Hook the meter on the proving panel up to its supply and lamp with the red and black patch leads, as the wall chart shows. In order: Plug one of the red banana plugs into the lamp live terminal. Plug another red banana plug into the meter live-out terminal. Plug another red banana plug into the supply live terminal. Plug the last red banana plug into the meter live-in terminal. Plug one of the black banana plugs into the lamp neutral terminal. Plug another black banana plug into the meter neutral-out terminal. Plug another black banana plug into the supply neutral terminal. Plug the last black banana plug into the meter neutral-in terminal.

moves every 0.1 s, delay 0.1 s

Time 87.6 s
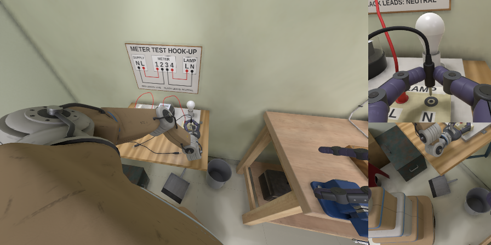C545 R576565277442568544571516569126t500426646i500574647e624517188 L513644389499503600600501501005t500511645i500489645e478586329

L499505499
L499503499
hold
hold
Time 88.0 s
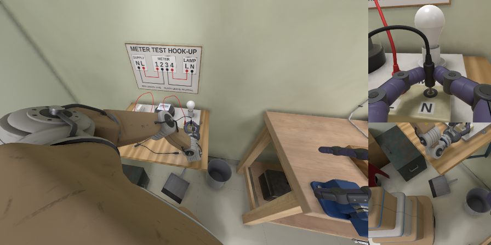C545 R576565277442568544571516569126t500426646i500574647e624517188 L513647389499503600600501501005t500511645i500489645e479587327

hold
hold
L499501499
L499504499
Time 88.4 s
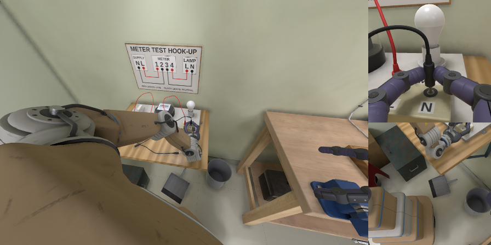C545 R576565277442568544571516569126t500426646i500574647e624517188 L513647389499503600600501501005t500511645i500489645e479587327

L499506499
L498508499
L498507499
L499507499
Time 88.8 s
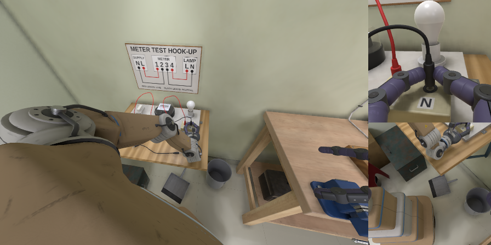C545 R576565277442568544571516569126t500426646i500574647e624517188 L513649390499502600600501501005t500511645i500489645e480589325

L499507499
L498507498
L498504499
hold
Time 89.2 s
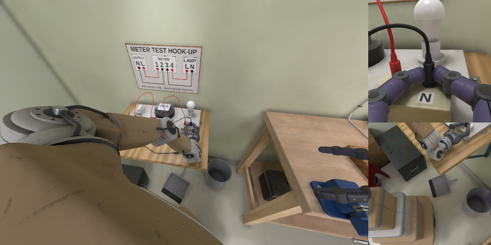C545 R576565277442568544571516569126t500426646i500574647e624517188 L513650390499502600600501501005t500511645i500489645e481591323

hold
Lt500475485i500533480
hold
L499501498
L498499498
L498498498
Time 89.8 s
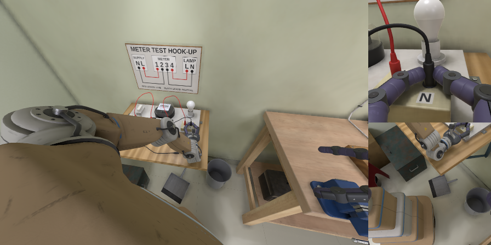C545 R576565277442568544571516569126t500426646i500574647e624517188 L513650390499502600600501501005t500511645i500489645e481590324

L498497498
hold
hold
L499498499501500500500
